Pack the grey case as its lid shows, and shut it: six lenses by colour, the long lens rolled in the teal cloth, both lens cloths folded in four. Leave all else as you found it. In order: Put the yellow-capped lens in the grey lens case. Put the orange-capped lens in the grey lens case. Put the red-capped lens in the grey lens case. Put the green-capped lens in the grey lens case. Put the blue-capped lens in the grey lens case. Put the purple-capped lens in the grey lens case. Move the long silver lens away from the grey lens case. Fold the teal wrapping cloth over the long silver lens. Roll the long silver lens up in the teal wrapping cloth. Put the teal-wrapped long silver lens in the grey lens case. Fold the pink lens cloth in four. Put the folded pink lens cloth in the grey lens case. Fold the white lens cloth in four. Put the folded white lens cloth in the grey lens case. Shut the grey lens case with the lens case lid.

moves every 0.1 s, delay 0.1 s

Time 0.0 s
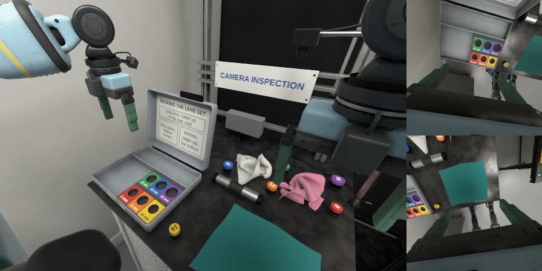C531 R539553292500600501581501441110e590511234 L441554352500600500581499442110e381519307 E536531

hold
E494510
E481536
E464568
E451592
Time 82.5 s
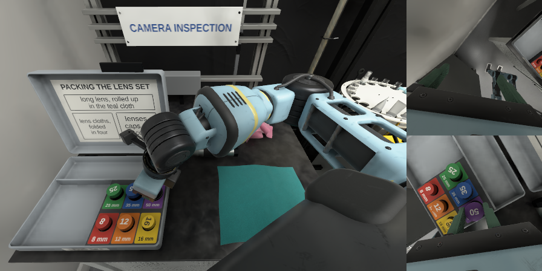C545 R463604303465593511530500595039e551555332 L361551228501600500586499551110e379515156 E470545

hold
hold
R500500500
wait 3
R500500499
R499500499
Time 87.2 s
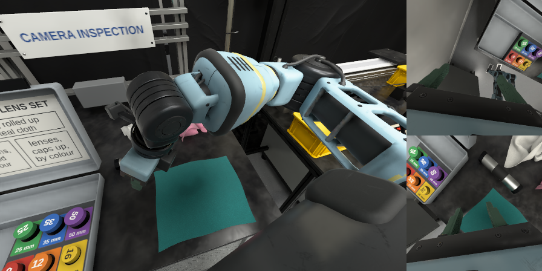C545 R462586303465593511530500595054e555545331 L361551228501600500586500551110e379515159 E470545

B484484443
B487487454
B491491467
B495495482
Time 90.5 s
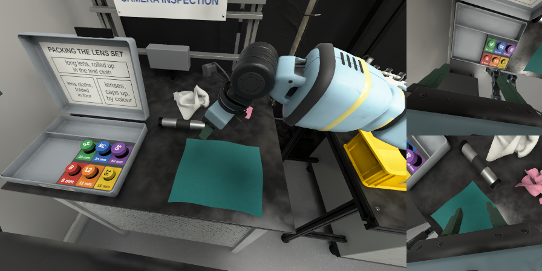C550 R498591333466592520553501585054e585549287 L388549313500600500599500488110e358513245 E508550

R479507530501485501500
R480507530501485501500
R480507530501484501500
R480507530502485502500
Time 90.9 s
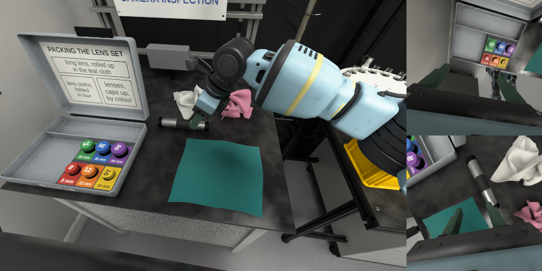C550 R489594346461591512531501595054e570551291 L388549313500600500599500488110e358513245 E508550

R481506527502487502500
R484505523501489501500
R488504516501492500500
R493502510501495500500
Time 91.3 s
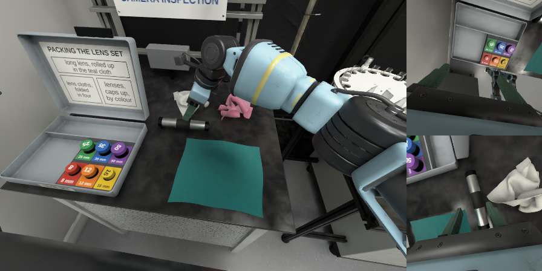C550 R482597355458591506515501599054e553551292 L388549313500600500599500488110e358513245 E508550

hold
R500500502
hold
R499500500
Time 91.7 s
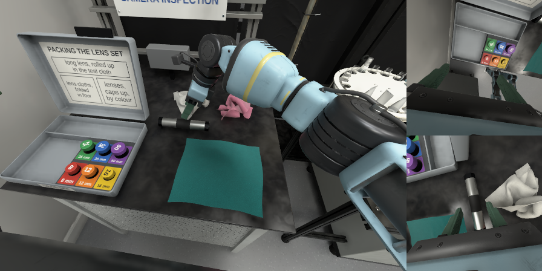C550 R482597357458591505513500599054e551550292 L388549313500600500599500488110e358513245 E508550

hold
hold
R499503500500500500497
R497507500500499500495
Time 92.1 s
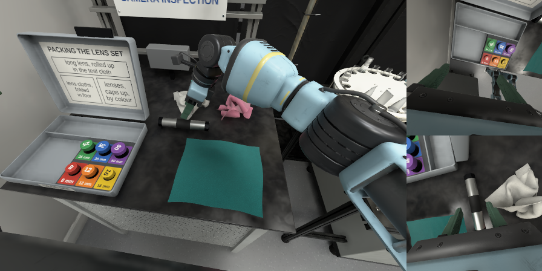C550 R481598356458591506513500599051e550551292 L388549313500600500599500488110e358513245 E508550

R494513501500499500497
R493519502500500500496
R494522501
R496523501
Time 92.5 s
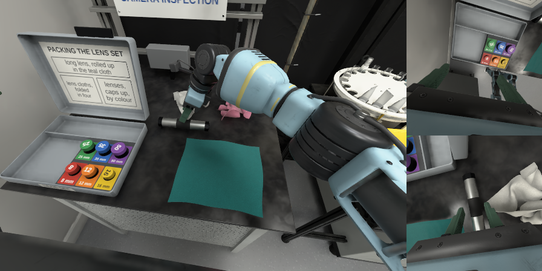C550 R479605357458591505512500599045e546554291 L388549313500600500599499488110e358513245 E508550

R498522501
R499519501
R500513500
R500508500
